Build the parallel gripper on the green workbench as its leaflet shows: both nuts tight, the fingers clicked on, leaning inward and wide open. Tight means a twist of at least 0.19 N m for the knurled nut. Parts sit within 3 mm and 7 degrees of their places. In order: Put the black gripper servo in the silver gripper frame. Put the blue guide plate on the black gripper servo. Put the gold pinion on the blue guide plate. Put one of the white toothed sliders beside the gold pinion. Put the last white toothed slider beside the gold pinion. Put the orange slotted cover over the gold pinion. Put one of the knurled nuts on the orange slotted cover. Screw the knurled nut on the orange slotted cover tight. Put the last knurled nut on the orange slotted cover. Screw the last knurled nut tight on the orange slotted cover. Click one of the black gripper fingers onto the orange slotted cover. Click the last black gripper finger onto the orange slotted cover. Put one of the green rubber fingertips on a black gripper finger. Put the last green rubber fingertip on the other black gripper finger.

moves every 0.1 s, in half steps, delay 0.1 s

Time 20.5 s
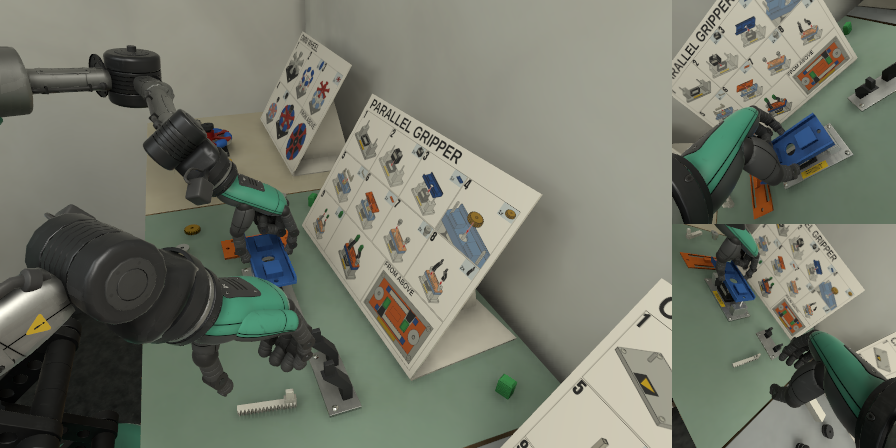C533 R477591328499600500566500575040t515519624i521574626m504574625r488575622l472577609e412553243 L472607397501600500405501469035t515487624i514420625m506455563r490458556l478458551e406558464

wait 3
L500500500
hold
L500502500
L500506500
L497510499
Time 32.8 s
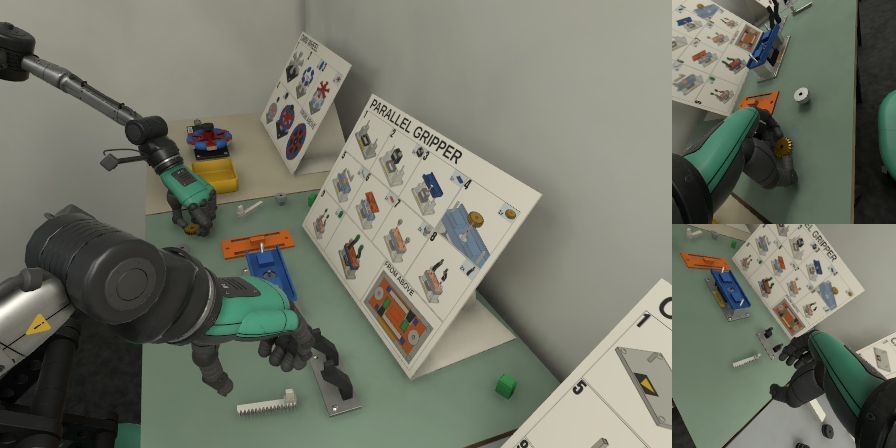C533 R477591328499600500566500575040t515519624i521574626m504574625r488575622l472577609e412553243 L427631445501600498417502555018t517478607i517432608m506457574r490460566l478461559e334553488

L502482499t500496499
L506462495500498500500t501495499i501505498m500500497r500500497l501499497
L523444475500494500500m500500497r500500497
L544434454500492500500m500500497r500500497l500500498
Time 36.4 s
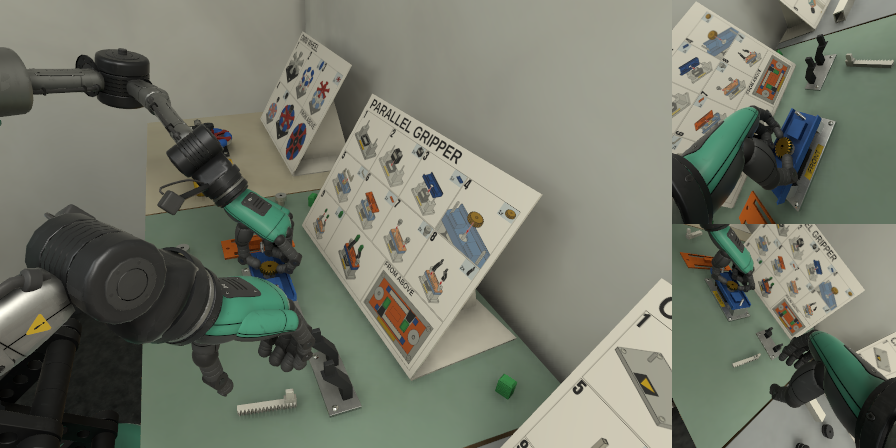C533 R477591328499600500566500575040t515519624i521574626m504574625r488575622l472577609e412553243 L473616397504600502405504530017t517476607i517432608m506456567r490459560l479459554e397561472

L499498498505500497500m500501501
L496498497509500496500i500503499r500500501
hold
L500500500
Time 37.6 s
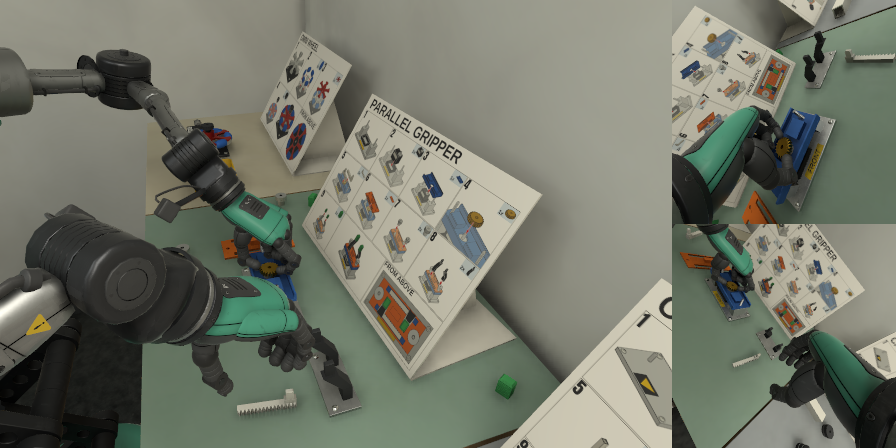C533 R477591328499600500566500575040t515519624i521574626m504574625r488575622l472577609e412553243 L473617397508600506405505530016t517476607i517433608m506456568r490459560l478459555e398562472

L497504499
hold
L500500500
Li501504498
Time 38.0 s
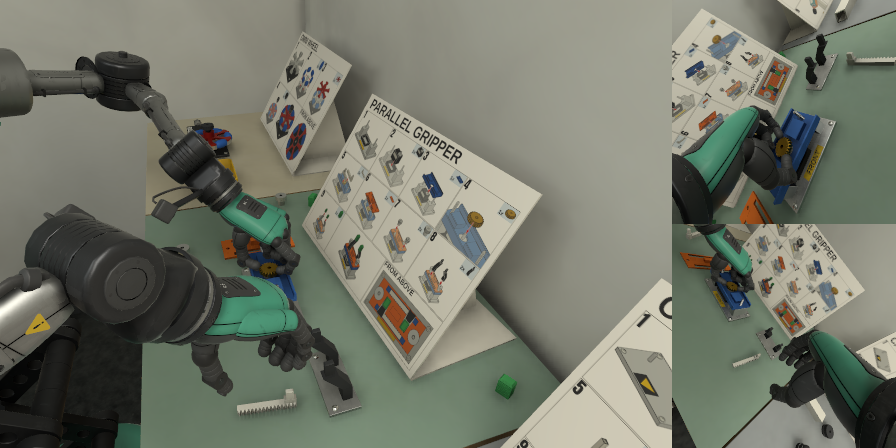C533 R477591328499600500566500575040t515519624i521574626m504574625r488575622l472577609e412553243 L473617396510599504405508529016t516475606i517432608m506456568r490459560l478459555e397563472

Lr500500499
Lt501498499
hold
hold
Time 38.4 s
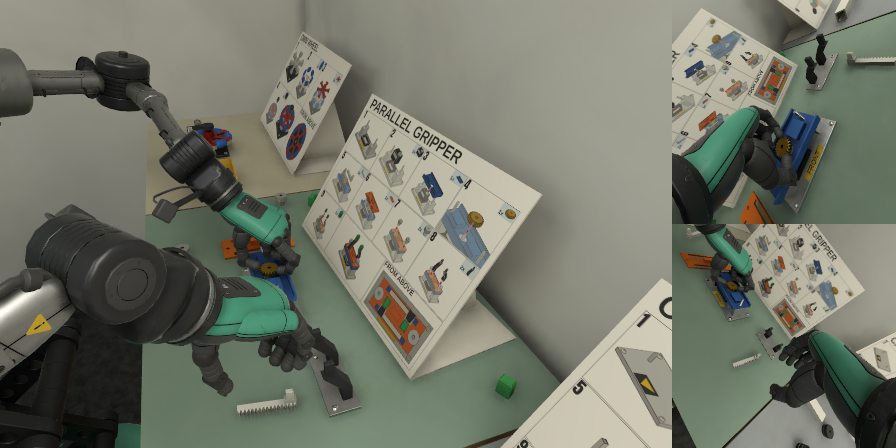C533 R477591328499600500566500575040t515519624i521574626m504574625r488575622l472577609e412553243 L473617397509599504405508529016t516476607i517432608m506456568r490459560l478459555e397563472

Lm500500499
Lt500499500i500502500m500500499
L500498500t500501500i500499500m500500501
Lm500500501
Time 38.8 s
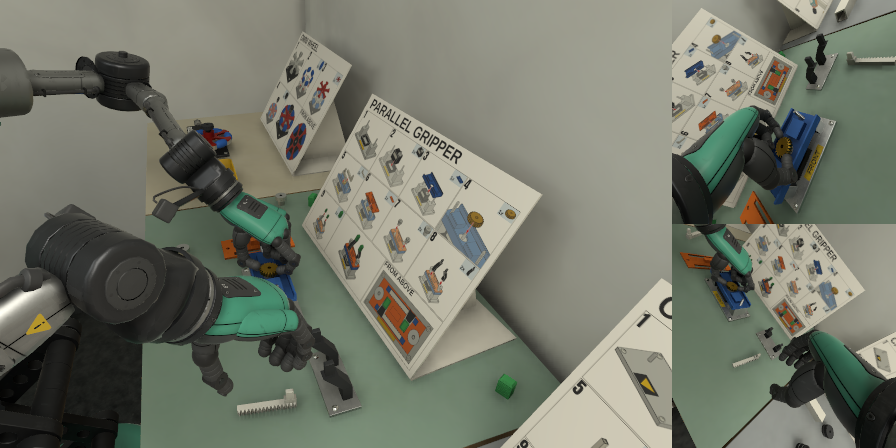C533 R477591328499600500566500575040t515519624i521574626m504574625r488575622l472577609e412553243 L473617397509599504405508529016t517475607i517432608m506456567r490459560l478459555e397563472

Lt500503500i500498500
Lt499505500i499494500m500500503r500500502l500500502
Lm500500504r500501504
Lm500500504r500501504
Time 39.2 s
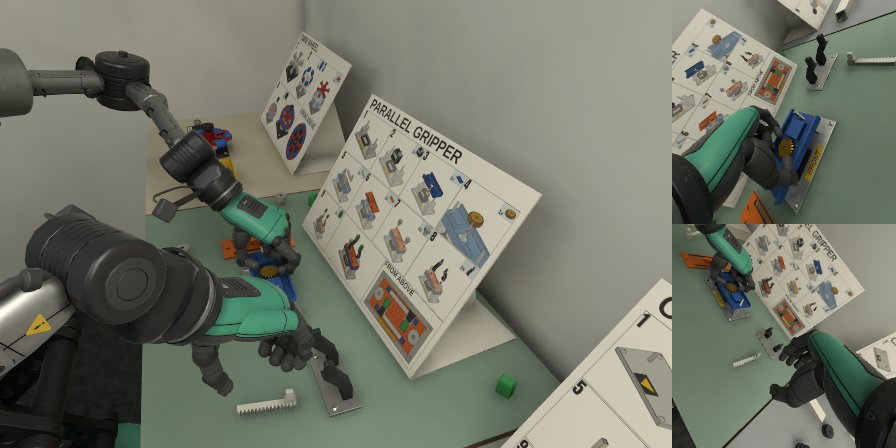C533 R477591328499600500566500575040t515519624i521574626m504574625r488575622l472577609e412553243 L473617397509599504405508529020t517478606i517429608m506457569r490459560l478460555e397562472

Lr500500502l500500501
Lt501501500r500500501
hold
Ll501501501
Lt500501501
L499498498
hold
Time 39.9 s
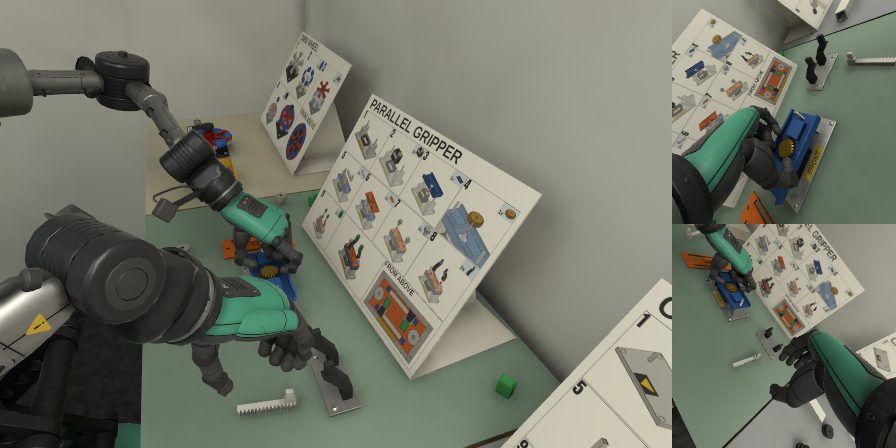C533 R477591328499600500566500575040t515519624i521574626m504574625r488575622l472577609e412553243 L473617397509599504405508529024t516480606i516426608m506457572r490460564l479460558e397562472

L500494500
L500490500
L500490500t500499500m500500501r500500501l500500501
L500492500
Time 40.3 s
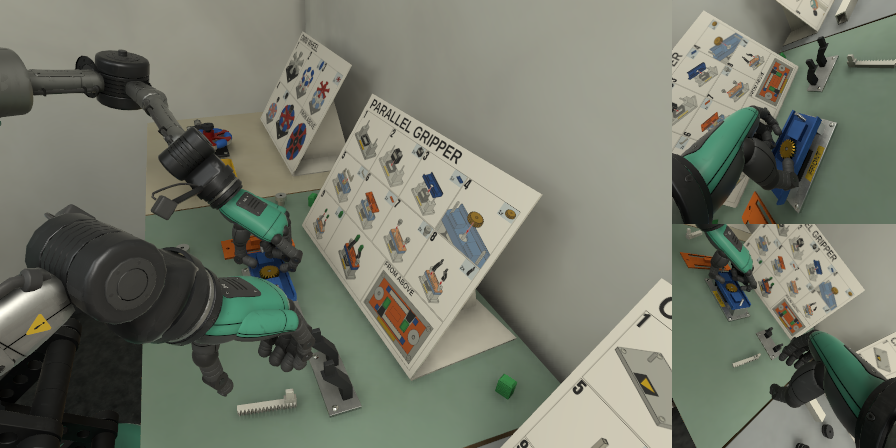C533 R477591328499600500566500575040t515519624i521574626m504574625r488575622l472577609e412553243 L473615396509599504405508529025t516481607i516426608m506457572r490460564l479461558e397562472

L501494502m500500501r500500501
Lm500500501r500500501l500500501
hold
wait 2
L499484498
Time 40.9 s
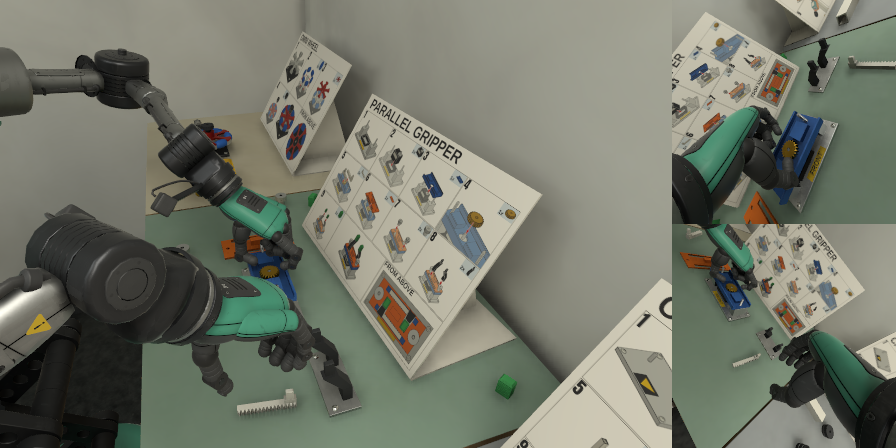C533 R477591328499600500566500575040t515519624i521574626m504574625r488575622l472577609e412553243 L473615397509599504405508529024t516480607i516426608m506457574r490460566l478461559e397562473

L499472498
L498470501
L498476501
L500486500
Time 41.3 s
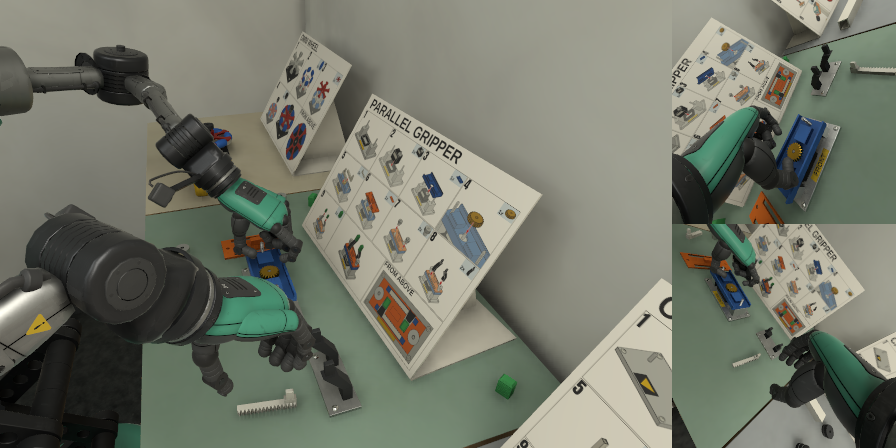C533 R477591328499600500566500575040t515519624i521574626m504574625r488575622l472577609e412553243 L473610397510599504405508529024t516480607i516426608m506457574r490460566l478461559e397560473

L500494500
L500498500
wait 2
Lt500502503i499497505
Lt501509512i498487514
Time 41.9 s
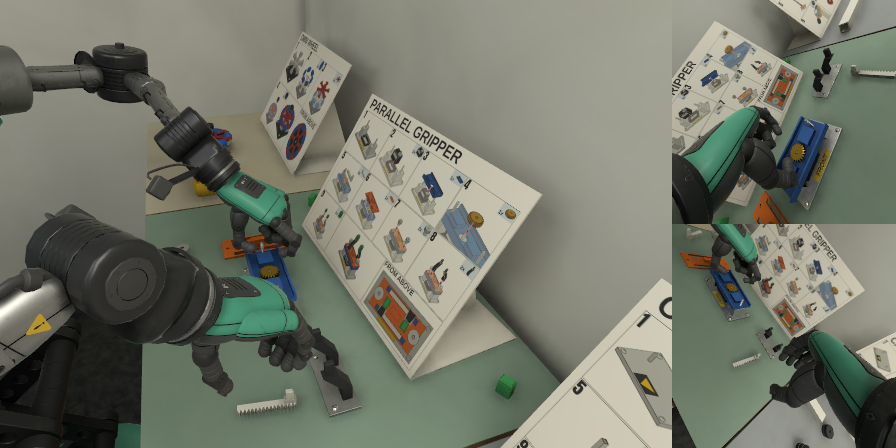C533 R477591328499600500566500575040t515519624i521574626m504574625r488575622l472577609e412553243 L473608397509599504405508529024t516480607i516426608m506457574r490460566l478461559e397559473

Lt502520516i498476515
Lt499527512i500475509
Lt499522504
Lt498511500i501494499
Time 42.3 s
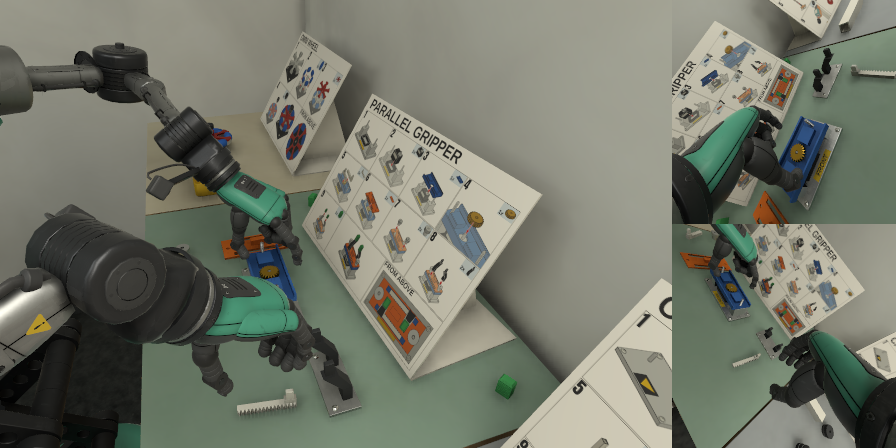C533 R477591328499600500566500575040t515519624i521574626m504574625r488575622l472577609e412553243 L473608397509599504405508529056t518500624i514400624m506457574r490460566l478461559e397559473

Lt499505499
hold
hold
L494496514500494500500t500498501i500503501
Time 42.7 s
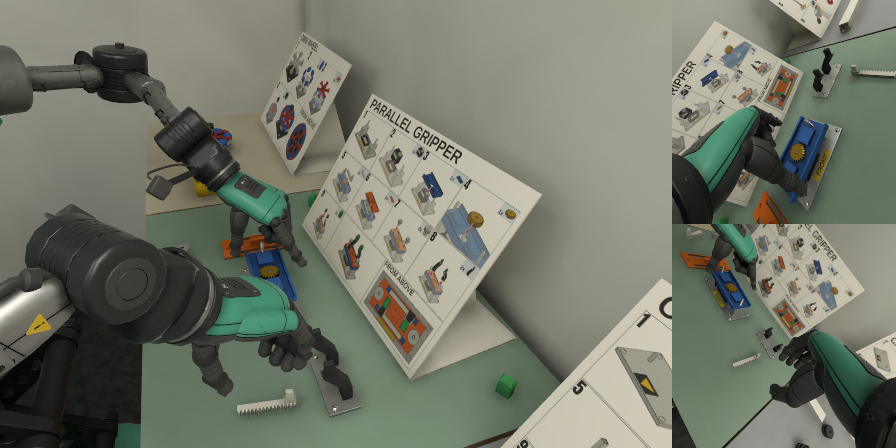C533 R477591328499600500566500575040t515519624i521574626m504574625r488575622l472577609e412553243 L473608397509599504405508529071t515512623i515397625m506457574r490460566l478461559e397559473

L487492533500488500500t500492502i500508501
L480494554498476501500t500489501i500512500
L473498569499464503500t499487501i500510500e462492527
L471502577499456503500t499489500i500509500e460492526
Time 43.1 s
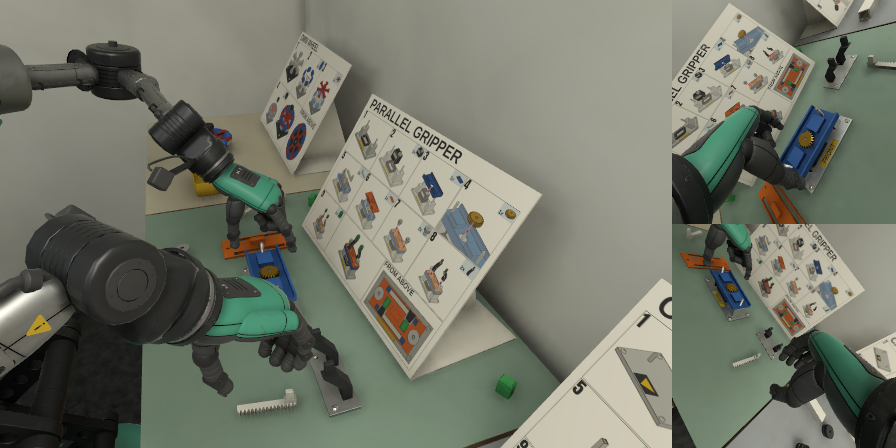C533 R477591328499600500566500575040t515519624i521574626m504574625r488575622l472577609e412553243 L469607405508600505402508516055t516503625i515408626m506457574r490460566l478461559e392559476

L472502580497450504500t500490500i500512500e460496524
L472504578497446504500t500490500e467500518
L472506576497444504500t500490500i500510500e473504513
L472506576497444504500t500491500i500511500e473502513
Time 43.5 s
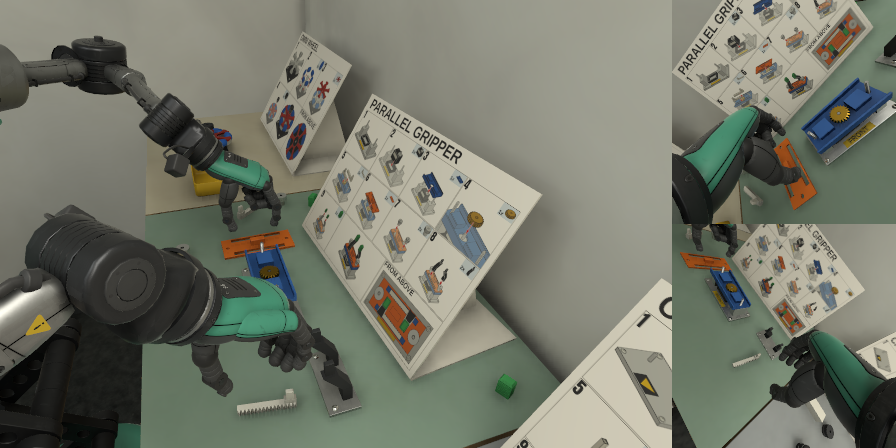C533 R477591328499600500566500575040t515519624i521574626m504574625r488575622l472577609e412553243 L463608422505600505403506478036t515490625i515421626m506457574r490460566l478461559e384558482

L472508576497444504500t500491500i500512500e475500512
L471510577498444501500t500491500i500506500e474500510
L472510578498446501500t500490500i500504500
L472510578498450501500t500497499i500506499
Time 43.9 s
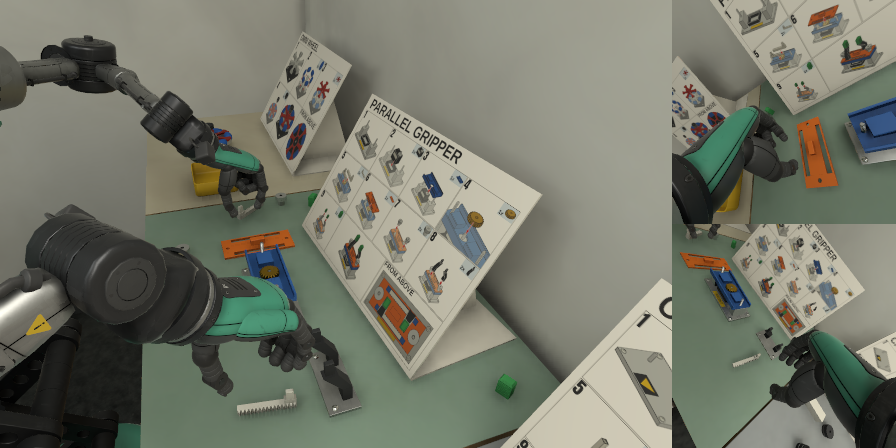C533 R477591328499600500566500575040t515519624i521574626m504574625r488575622l472577609e412553243 L457610439502600503420504440019t515479625i515432626m506457574r490460566l478461559e377558484

L471514577497456504500t500499500i500502500
L475514568498464501500t500498499i500502499
L480516554500474500500t501493499i501504499m500500499r500500499l501500499
L486518536501486502500t500499500i500499500m500500501r499500500l501500500
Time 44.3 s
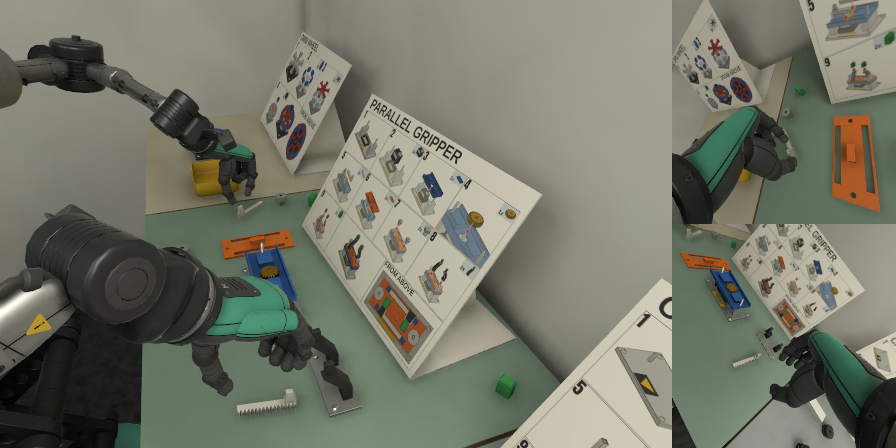C533 R477591328499600500566500575040t515519624i521574626m504574625r488575622l472577609e412553243 L451613454501600501442502419014t515475624i515436625m506457574r490460566l478461559e370559487

L492518520t500497499i500502499m500500499r500500499
L495512507500498500500t499501501i499497501m500500501r500500501
L498504501
hold
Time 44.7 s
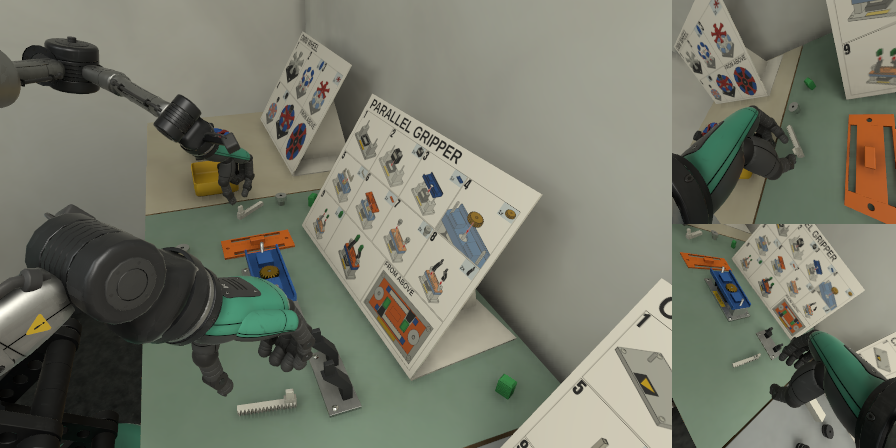C533 R477591328499600500566500575040t515519624i521574626m504574625r488575622l472577609e412553243 L449616458501600501446501416011t515472624i515435625m506457574r490460566l479461559e367560487

Li500499500
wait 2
L500508500
L501516502
L501522502
L500522500497500499500
